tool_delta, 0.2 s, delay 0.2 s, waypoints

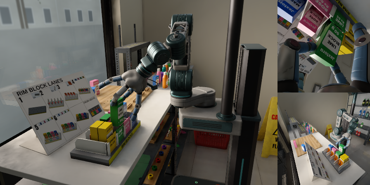R -100 314 851, -65 75 10, -34 -18 -92, 52, tips 0 -37 157, 98 0 156, 0 34 157, -99 0 156. Base. Camera 1395, -1 31 95, 100 4 0

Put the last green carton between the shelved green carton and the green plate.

R496500510500500500486t500514495i501500500m500478491r500500500 B500500499
